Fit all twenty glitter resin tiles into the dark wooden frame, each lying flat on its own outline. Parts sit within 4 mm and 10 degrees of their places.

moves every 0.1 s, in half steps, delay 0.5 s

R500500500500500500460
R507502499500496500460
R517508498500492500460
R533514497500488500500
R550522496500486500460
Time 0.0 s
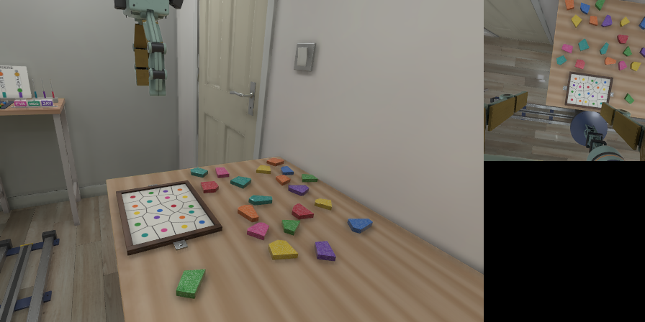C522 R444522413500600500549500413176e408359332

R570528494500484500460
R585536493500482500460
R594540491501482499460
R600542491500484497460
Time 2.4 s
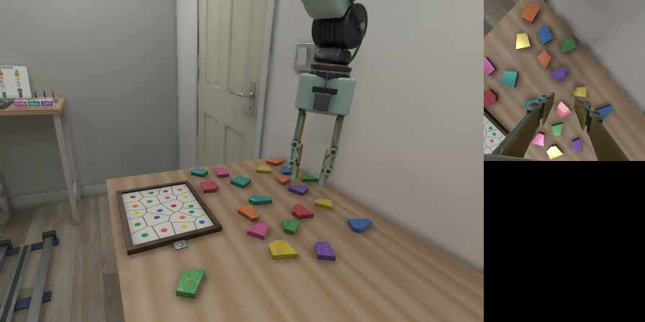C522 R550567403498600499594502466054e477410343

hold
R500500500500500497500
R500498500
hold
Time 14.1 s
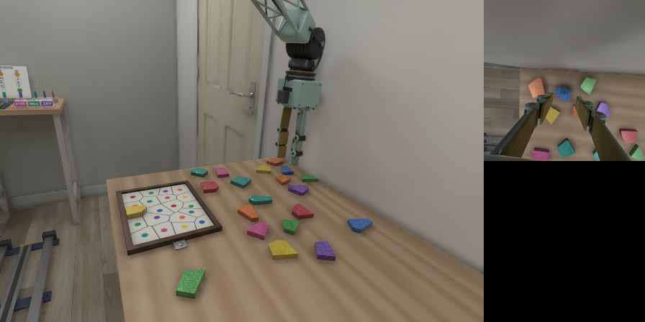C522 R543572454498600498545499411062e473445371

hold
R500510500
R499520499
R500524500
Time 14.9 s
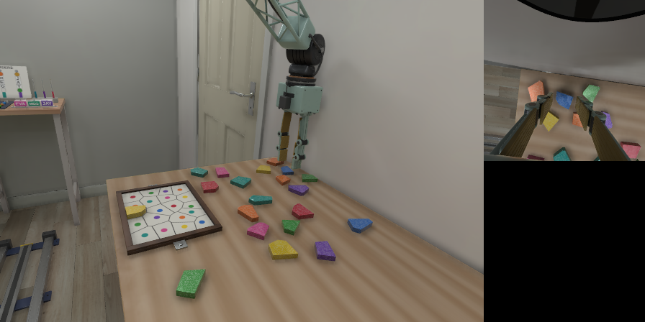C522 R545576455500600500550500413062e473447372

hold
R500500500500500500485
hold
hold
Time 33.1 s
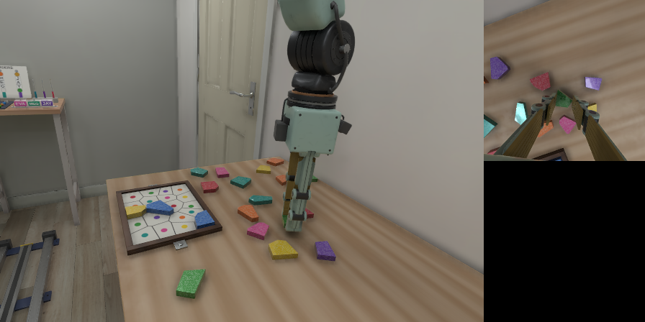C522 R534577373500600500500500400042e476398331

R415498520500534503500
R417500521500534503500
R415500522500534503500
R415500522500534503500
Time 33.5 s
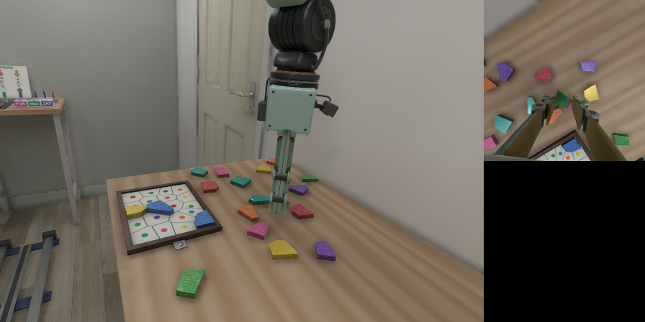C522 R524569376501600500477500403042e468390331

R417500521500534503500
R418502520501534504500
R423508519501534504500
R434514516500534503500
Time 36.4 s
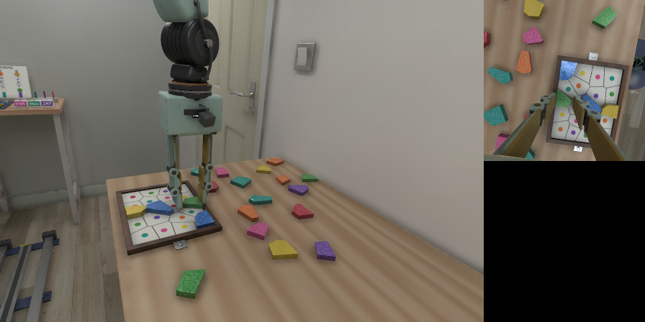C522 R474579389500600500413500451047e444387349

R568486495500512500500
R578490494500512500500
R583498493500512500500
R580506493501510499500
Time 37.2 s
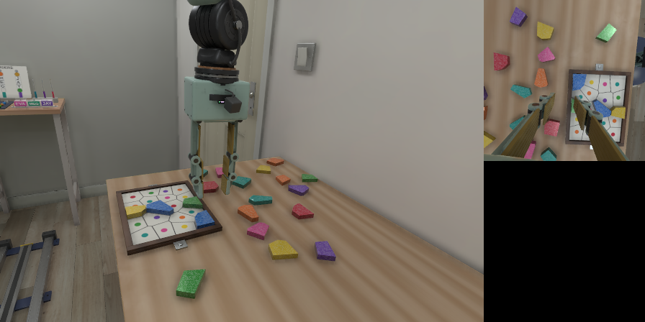C522 R490571387499600500408499460052e450385342

R511512498
R503508500
R499504501500500497500
hold
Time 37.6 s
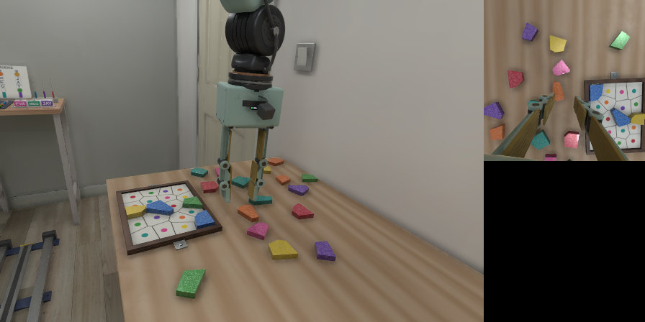C522 R507573386498600500405499469052e461391340

hold
hold
R500510500
R500520500
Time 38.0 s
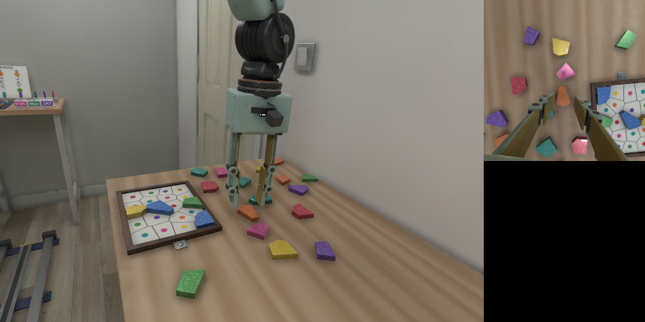C522 R509575386499600500404499472052e462392340

R500524500
R500520500
R500516500
R500512500
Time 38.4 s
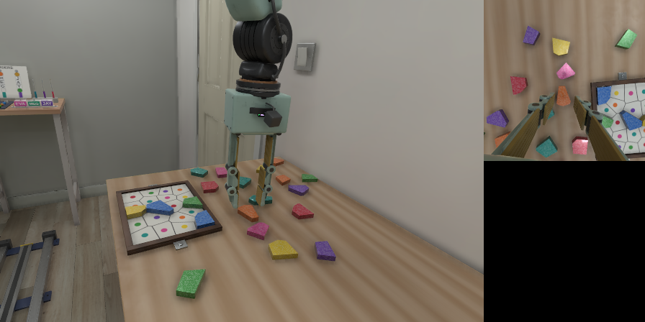C522 R509575386500600500404500472052e462392340

hold
hold
R500500500500500500485
hold
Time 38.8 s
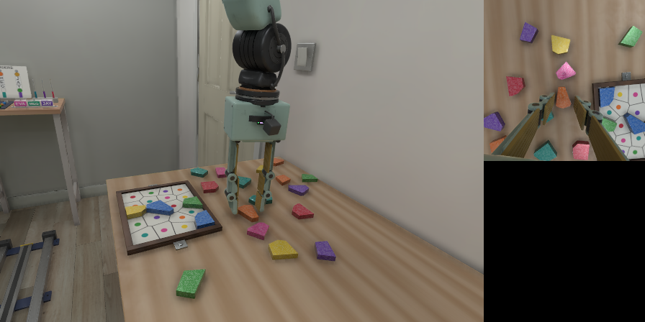C522 R509580386500600500404500472052e464395342

hold
hold
R500498500
R500490500
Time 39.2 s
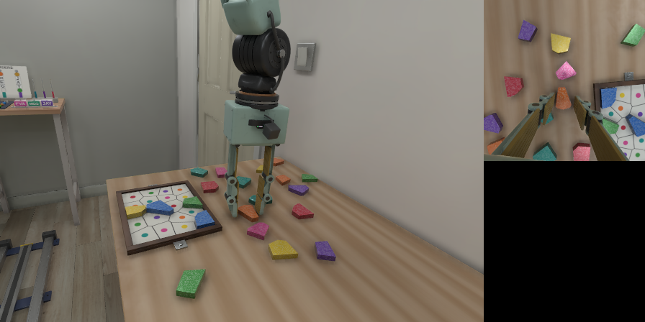C522 R509581386500600500404500472052e464396343

R497480500
R493468498500492500500
R486460496500480500500
R476460492499472501500
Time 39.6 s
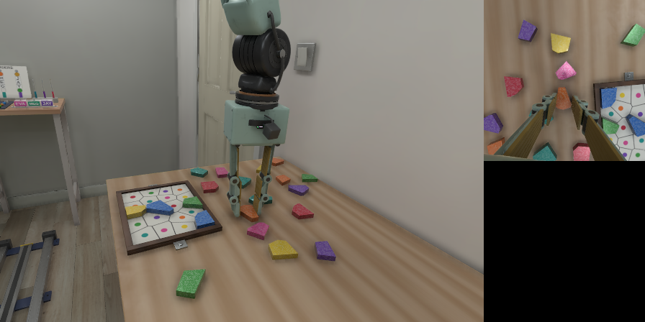C522 R509581386500600500404500472040e464396343

R465466488499470501500
R454476485499468501500
R446484484500466500500
R440492481499466501500
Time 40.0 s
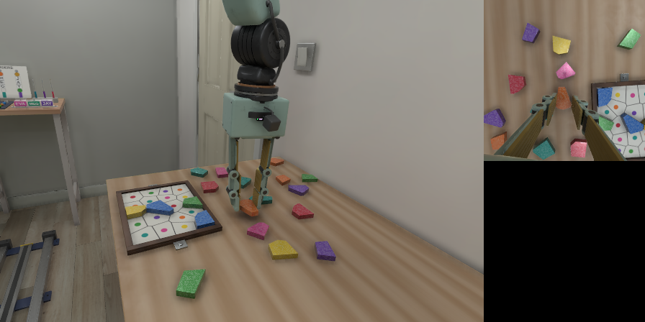C522 R508576385500600500405500468040e462393341

R437498481499466501500
R437500478497466503500
R437502478498468504500
R440504481498468504500
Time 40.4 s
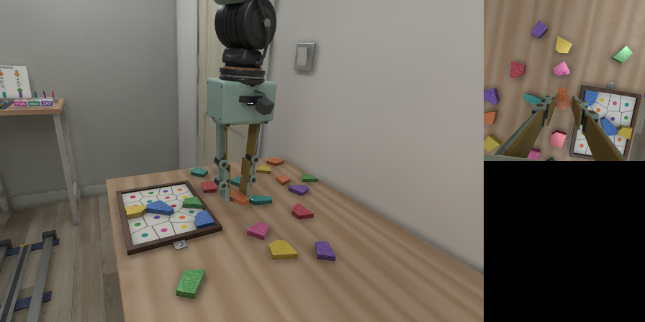C522 R498569382501600501418501443040e454384338

R443506481500466503500
R451512485499466501500
R458516486499468501500
R471518491500472503500
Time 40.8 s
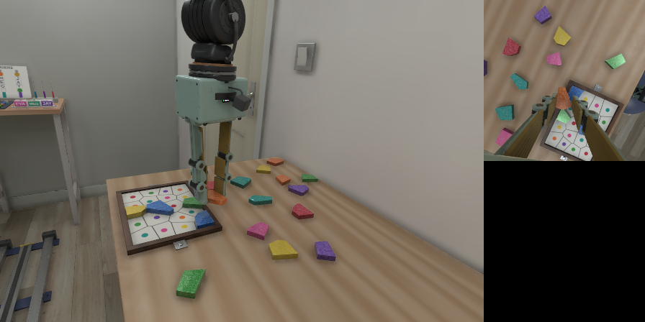C522 R484569378501600500435501424040e447379338

R483516493500478503500
R492512497500488503500
R497508500499496501500
hold
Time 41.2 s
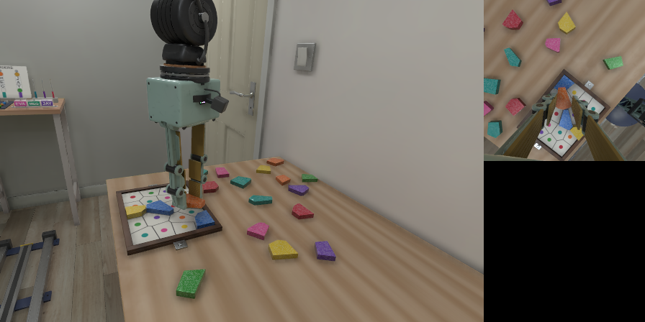C522 R473571374501600500456501410040e443378339

hold
hold
R500506500
R499514501
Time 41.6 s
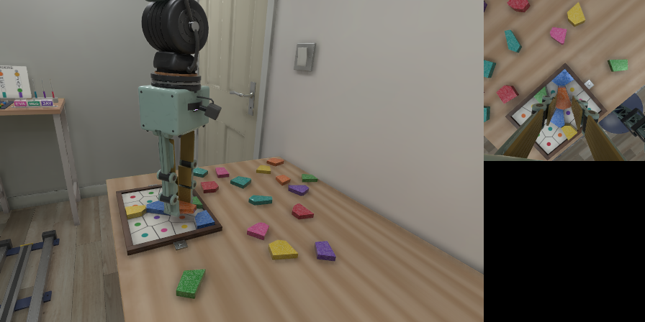C522 R471574374500600500466500406040e444380341

R500520503
R501520501
R501516501501500499500
R500512500501500499510
R500504500500500500505
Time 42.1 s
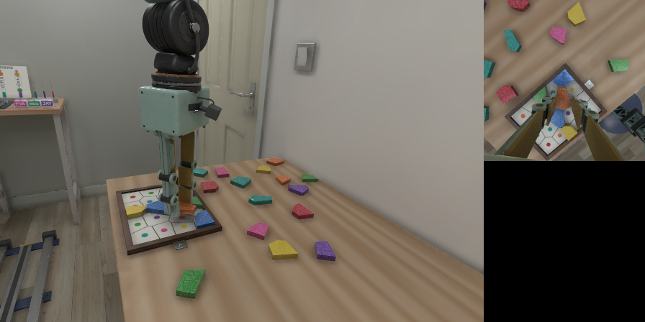C522 R471575374500600500466500406040e444380341

hold
hold
R499498499
R499492499
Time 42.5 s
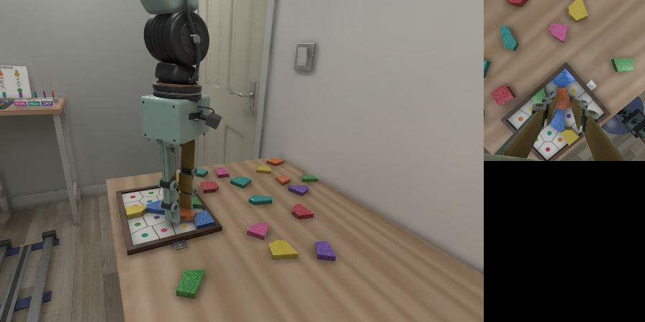C522 R471579374500600500466500406040e446383344

R501480501
R510472508500492500500
R521470514500484500500
R537472520500478500500
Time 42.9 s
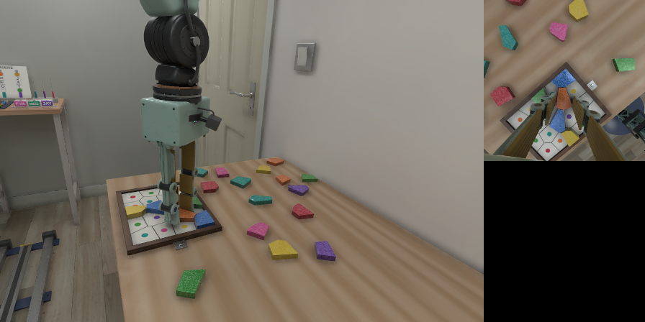C522 R471579374500600500466500406045e446384344

R552476531500474500500
R570484542500472500500
R581490551500472500500
R588496553500472500500
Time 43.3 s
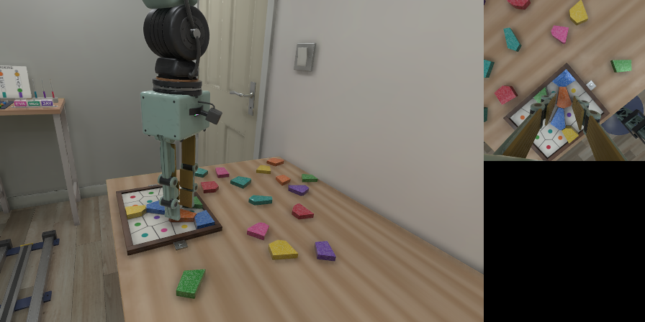C522 R472576375500600500468500405045e445381342

R591500556501474499500
R591506556503474497500
R585510553502472496500
R574514544502472496500
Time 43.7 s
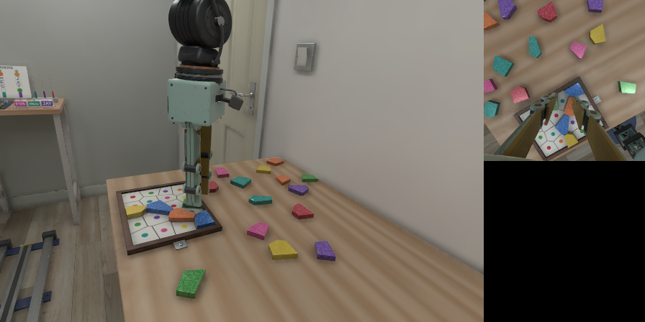C522 R483570381500600500487500401045e447381340

R560518537504472496500
R543520526504476496500
R526518517502482496500
R512512508502490496500
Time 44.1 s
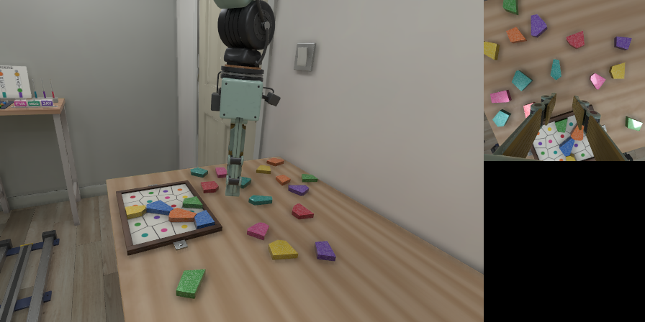C522 R504570394498600499510499401045e458393345

R503508503
R500504500503500497500
hold
hold
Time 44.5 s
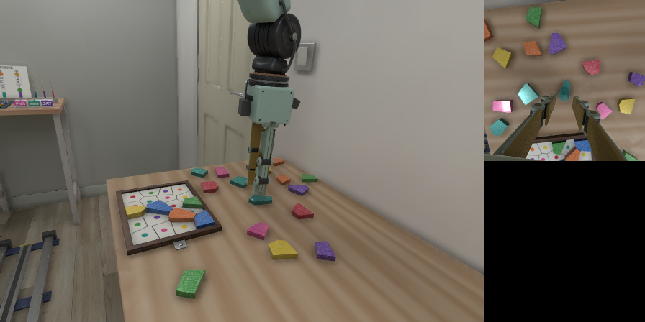C522 R515573401498600499528500404045e463399347

hold
R500510500
R500518500
R500524500
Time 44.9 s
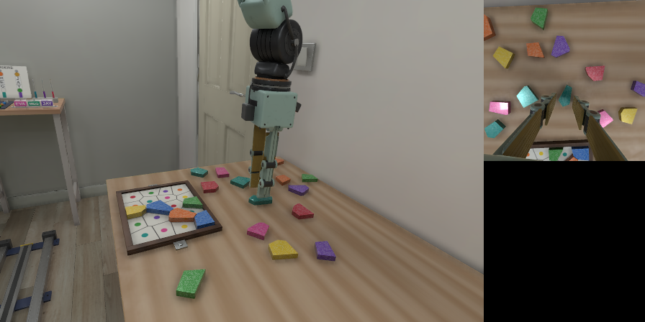C522 R517575402500600500532500405045e464400348

R499520499
R500514500
R500508500
R500504500
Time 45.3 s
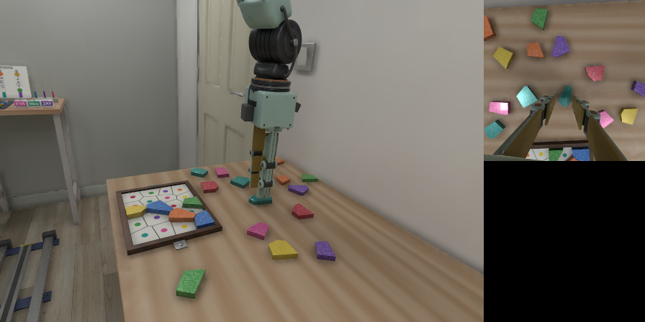C522 R517576402500600500532500405045e464401348

R500502500500500500485
hold
hold
hold
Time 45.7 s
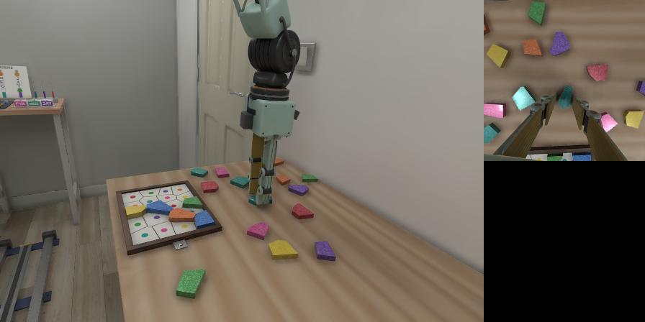C522 R517580402500600500532500405045e465404349

R500498500
R500490500
R500478500500498500500
R500464500500486500500
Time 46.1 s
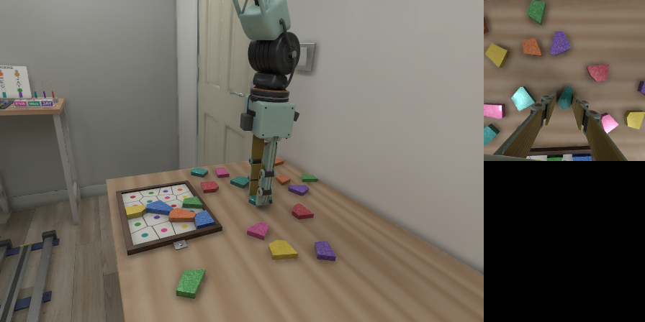C522 R517581402500600500532500405034e465404350

R500458500500472500500
R500472500499454501500
R500490500499438501500
R500502500500428500500
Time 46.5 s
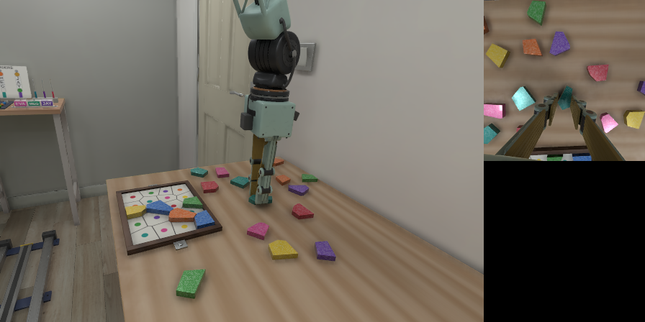C522 R517579402500600500532500405033e465402349

R500500500500422500500
R500500500500422500500
R500500500500422500500
R500500500500422500500
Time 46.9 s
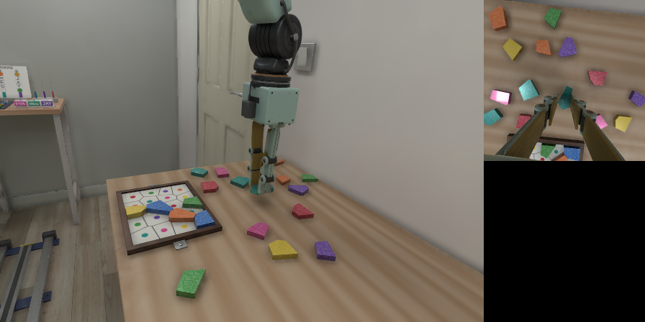C522 R517572402500600500556500417033e463399347

R500500500500420500500
R500500500500420500500
R500500500500422500500
R500498500500422500500
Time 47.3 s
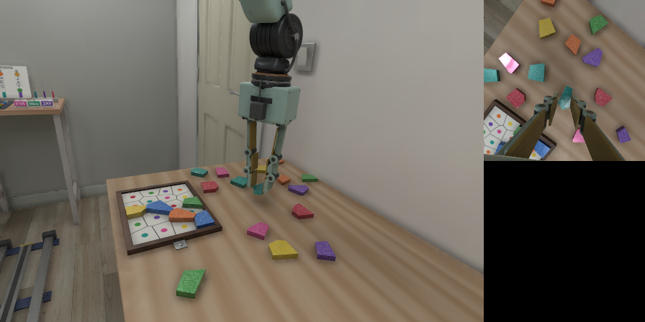C522 R517573402500600500590500456033e463399347

R500500500500424500500
R499500499500430500500
R492496497500446500500
R481492490500464500500
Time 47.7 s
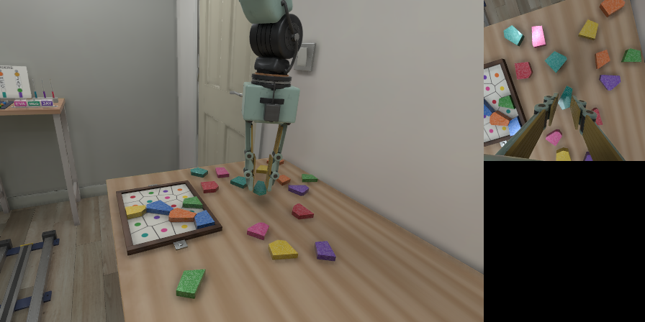C522 R517573402500600500599500515033e463399347

R463488480500468500500
R446488470500464500500
R430486461500462500500
R415488453499462501500
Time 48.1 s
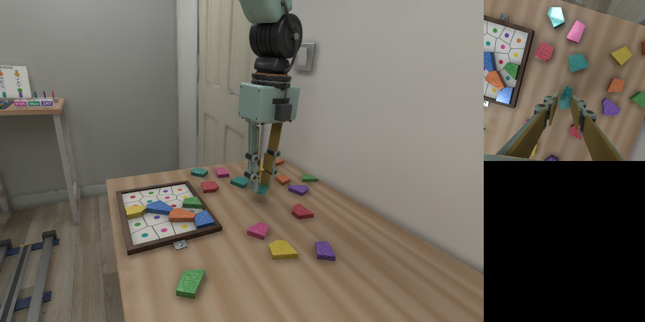C522 R517573402500600500575500566033e463399347

R408496448497464503500
R406502450497462506500
R419510455497462506500
R434514463496462504500
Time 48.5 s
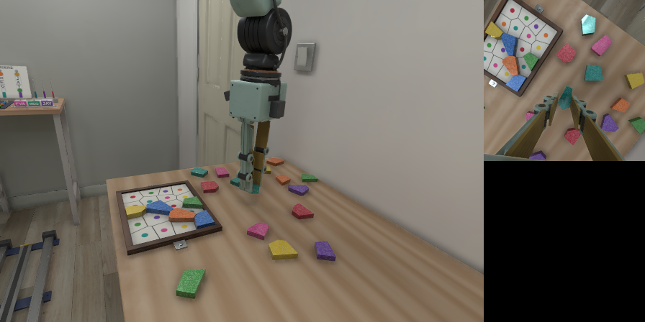C522 R509571398501600500554499584033e458393345

R449518473496466504500
R466516483497474503500
R483512491500484503500
R496508496
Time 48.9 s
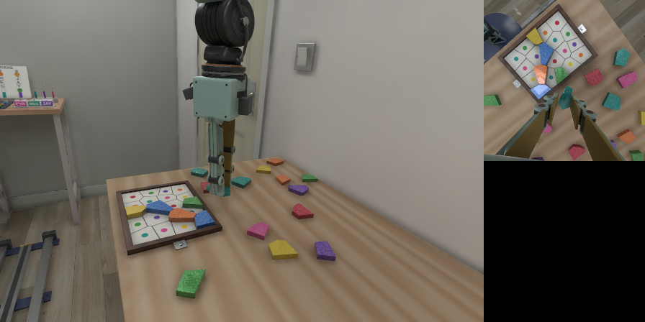C522 R490569387502600501527498596033e449383341

R501504499
hold
hold
R501506501
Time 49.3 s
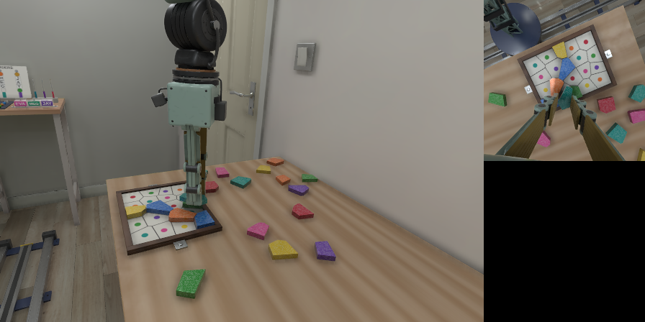C522 R479573381501600500502500600033e445381342

R501512501500498500500
R501514501
R501512499
R501510499
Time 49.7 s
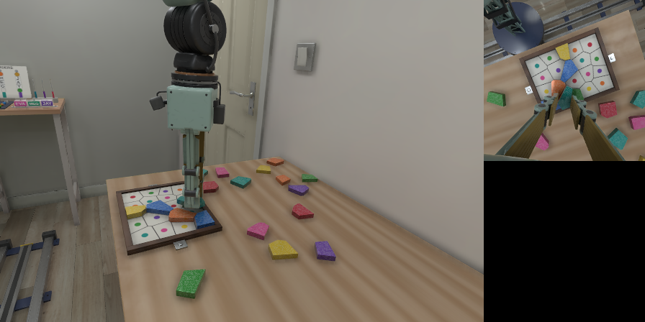C522 R478574381500600500500500600033e446382342

R501508499500500500510
R500504500500500500505
hold
hold
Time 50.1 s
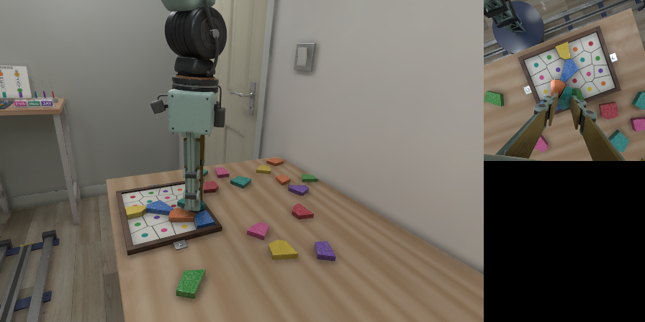C522 R478576381499600500499500600033e447384344

R500498500
R500490500
R501480501
R505472509500502497500
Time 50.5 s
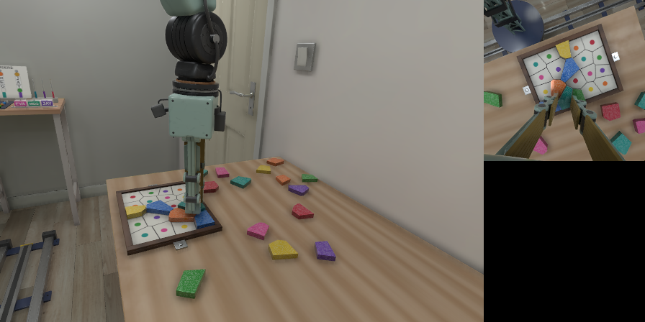C522 R478577381499600500499500600036e448385344

R512470519500506497526
R521472535499508499500
R533478551499508499500
R540486569499508499500
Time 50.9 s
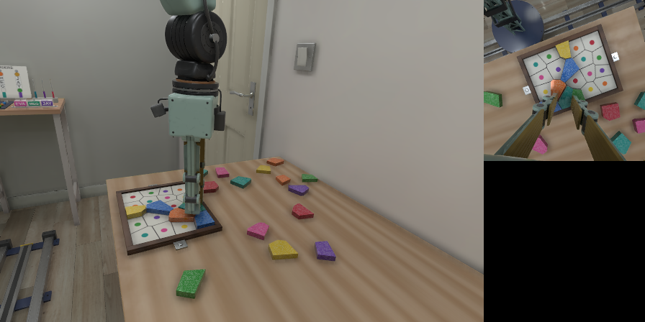C522 R478577381500600500499500600038e447384344

R545490577501508499500
R552496585501510499500
R555498588502510496500
R555502591502508496500
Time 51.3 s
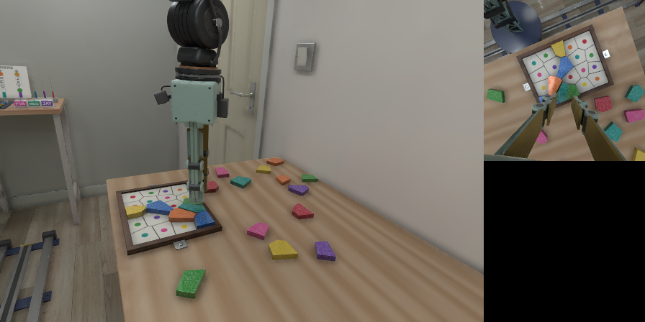C522 R481570385501600500502500600045e445381342

R553502589503508494500
R556502589503508494500
R555502591503508494500
R555502591503510494500
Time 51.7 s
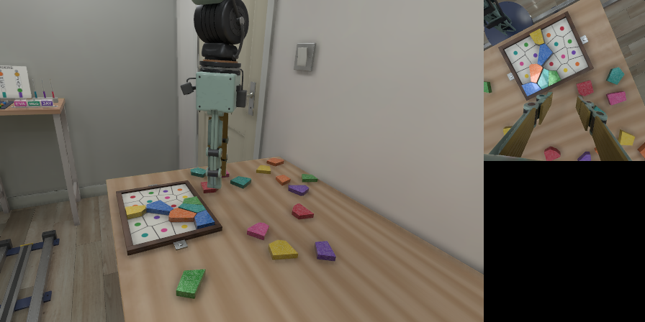C522 R492568403501600499510501599064e448390350

R553502589503510494500
R556502589503508494500
R556502589506508495500
R556502589506508495500
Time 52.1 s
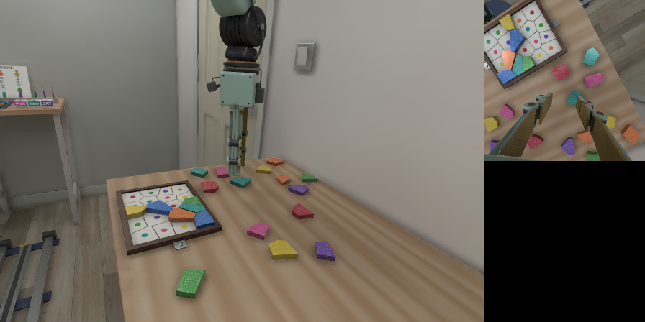C522 R503568420503600498516502599064e451398357

R556502589503508494500
R555508588503508494500
R551516583503510494500
R543522572505510493500
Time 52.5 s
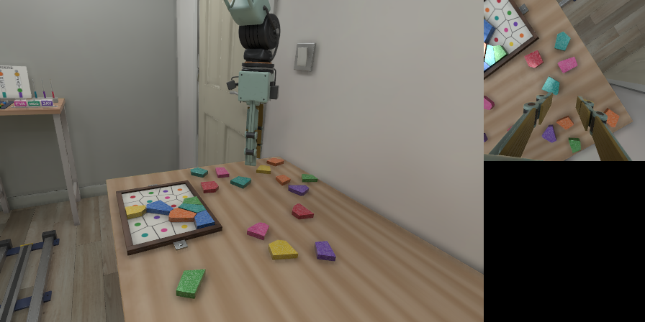C522 R515568440504600496523503597064e455413367

R536526561505508493500
R528526543503506494500
R520526528503506494500
R509520513
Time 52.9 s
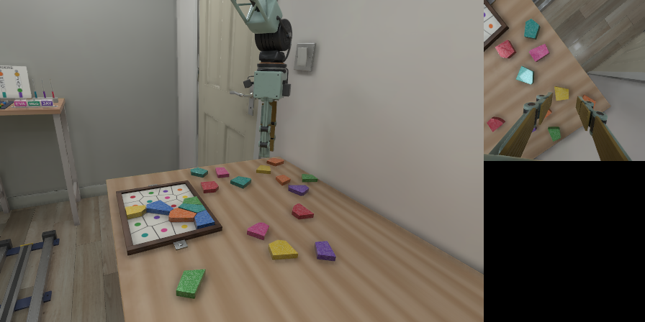C522 R526568459505600496529503596064e460433376

R503508506
hold
hold
R500500500
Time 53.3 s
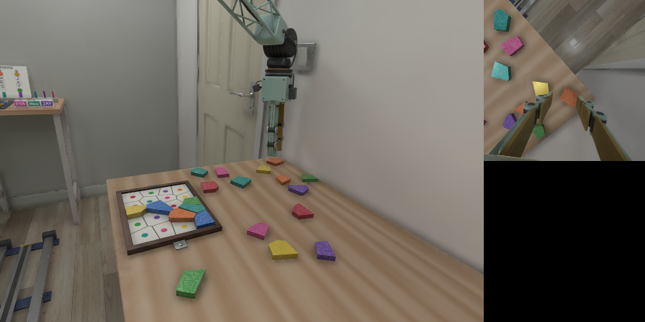C522 R534572472507600495535502593064e463455383

hold
R500504500
R500512500
R500520500
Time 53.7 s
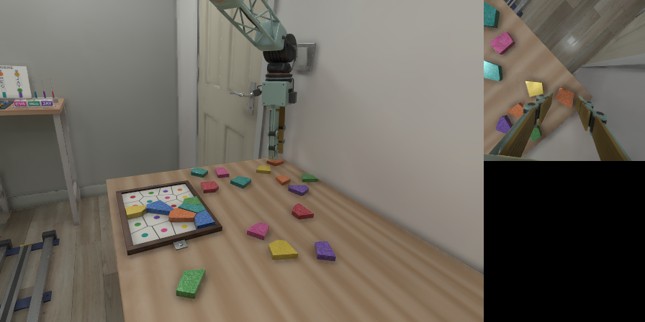C522 R535575474508600496537500593064e463457384

R500522500
R500520500
R500516500
R500510500
